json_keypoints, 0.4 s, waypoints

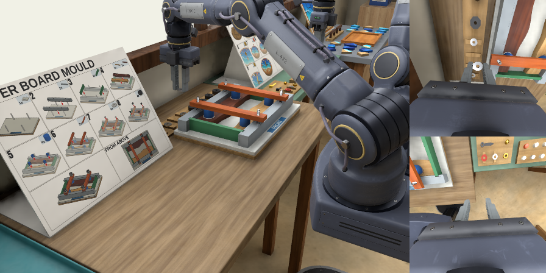R 331 -425 192, 0 0 -100, 0 -100 0, 36. L 624 -29 125, 0 0 -100, -100 0 0, 23. Base. Camera 5 892 515, 45 -77 -45, -86 -50 0
{"right": {"points": [331.3, -424.8, 312.3, 331.0, -396.4, 192.3, 331.2, -452.7, 192.2]}, "left": {"points": [624.1, -28.8, 244.7, 602.6, -28.9, 124.7, 645.5, -29.0, 124.6]}, "base": [0.0, 0.0, 0.000]}

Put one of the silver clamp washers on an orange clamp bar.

{"right": {"points": [331.2, -424.7, 312.4, 330.9, -396.3, 192.5, 331.1, -452.6, 192.4]}, "left": {"points": [567.0, -47.3, 252.4, 556.3, -47.2, 132.5, 576.5, -47.2, 132.4]}, "base": [0.1, 0.0, 0.000]}
